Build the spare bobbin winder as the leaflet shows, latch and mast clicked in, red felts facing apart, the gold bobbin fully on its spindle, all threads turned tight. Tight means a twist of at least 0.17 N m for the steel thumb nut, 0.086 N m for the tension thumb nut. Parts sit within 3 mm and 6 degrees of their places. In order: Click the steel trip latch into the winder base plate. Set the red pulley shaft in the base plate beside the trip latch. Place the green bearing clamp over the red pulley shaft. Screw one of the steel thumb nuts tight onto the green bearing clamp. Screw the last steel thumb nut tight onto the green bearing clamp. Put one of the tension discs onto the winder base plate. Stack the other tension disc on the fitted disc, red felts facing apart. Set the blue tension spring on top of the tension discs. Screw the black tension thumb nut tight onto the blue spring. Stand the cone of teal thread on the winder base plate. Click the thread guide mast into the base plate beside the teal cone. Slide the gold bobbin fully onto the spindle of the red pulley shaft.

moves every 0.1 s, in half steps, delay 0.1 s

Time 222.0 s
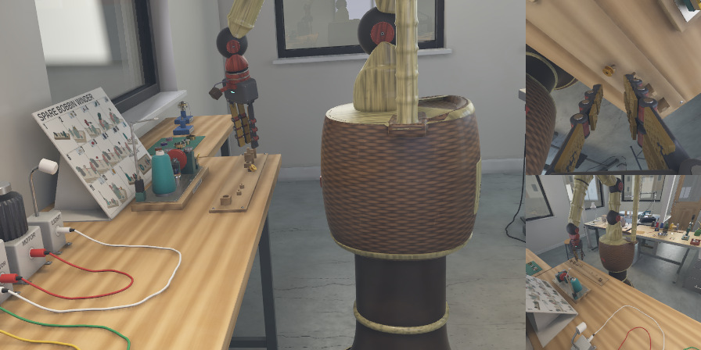C516 R484595663507598519438489578030e535441635

R506514500491548516500
R506516500491546516500
R506516502491546516500
R506516502491548516500
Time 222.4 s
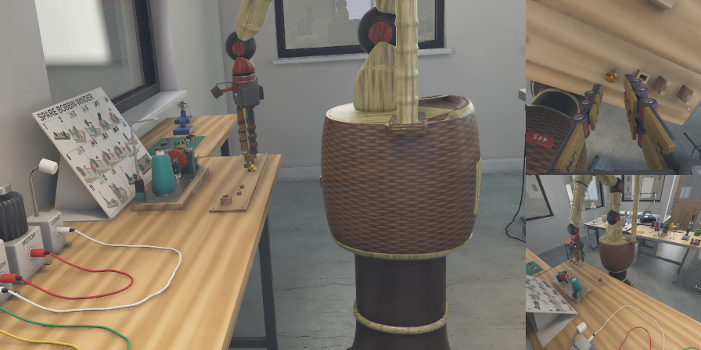C516 R485599663501599510472490595030e537442638

R506514502491548516500
R506514500491546516500
R506514500494542515500
R506510502494536513500
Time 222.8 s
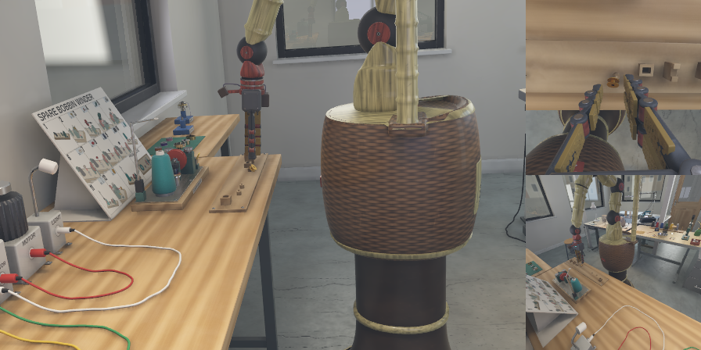C516 R485603663491600505508496600030e538443640

R504508501495526509500
R504504501496518505500
hold
R502498501499502502500
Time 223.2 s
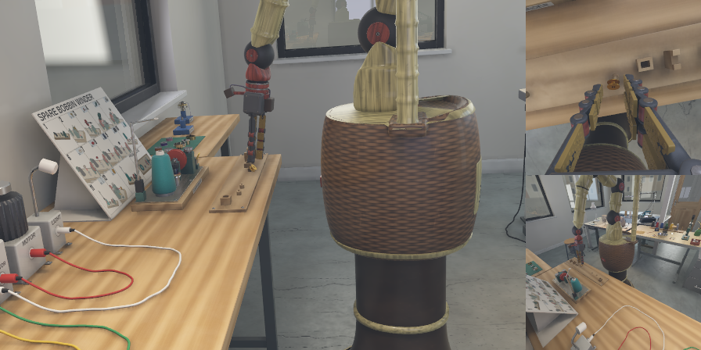C516 R486605664487599504526500596030e539444641

hold
hold
R502498501
R502502501
R502506499
